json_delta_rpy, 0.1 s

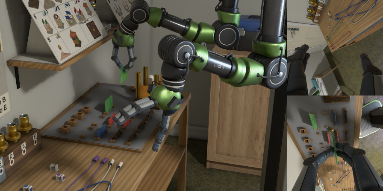R 503 -216 244, -1 7 -100, -93 38 4, 0, tips 0 -9 145, 12 8 147, -12 8 147. L 461 419 272, 65 29 -71, -65 -29 -71, 126, tips 0 75 145, 12 -74 147, -12 -74 147. Base. Camera 485 1454 790, -3 -93 -37, -100 4 0

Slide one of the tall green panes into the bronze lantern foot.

{"right": {"position": {"x": 0.5, "y": 1.7, "z": 0.1}}, "left": {"position": {"x": 0.5, "y": 1.7, "z": -0.9}, "rotation": {"roll": -0.2, "pitch": 0.0, "yaw": 0.0}}, "base": {"forward": -2.8, "left": -7.3, "turn_left": 0.0}}
